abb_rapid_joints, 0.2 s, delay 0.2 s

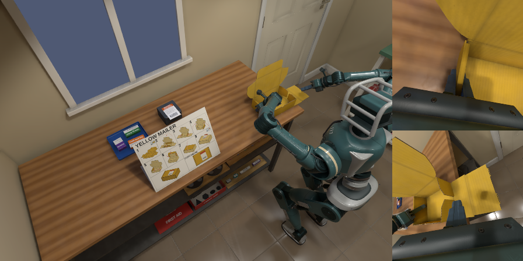R joints 129 69 -124 126 -100 40 77, 482 -199 945, 62 41 -67, -2 -84 -54, 0. L joints 121 26 -123 101 -95 57 74, 555 108 888, 49 -2 -87, -4 -100 0, 9. Torso joints 260. Base. Camera -163 1001 2095, 53 -31 -79, -56 -83 -5
T_ROB_R: MoveAbsJ [129.2,68.6,-124.0,126.2,-99.7,40.4,76.7], vmax, fine, tool0;
T_ROB_R: g_MoveTo 0.0;
T_ROB_L: MoveAbsJ [120.6,26.1,-123.5,100.5,-95.3,56.5,73.6], vmax, fine, tool0;
T_ROB_L: g_MoveTo 8.9;
Set_torso [259.5];
Set_base [0.0,0.0,0.0];

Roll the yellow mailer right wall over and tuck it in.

T_ROB_R: MoveAbsJ [122.3,88.3,-127.8,132.2,-93.7,29.2,61.5], vmax, fine, tool0;
T_ROB_L: MoveAbsJ [120.4,26.1,-123.9,101.0,-96.6,55.9,74.6], vmax, fine, tool0;
T_ROB_L: g_MoveTo 0.0;
Set_base [-0.1,0.1,0.0];
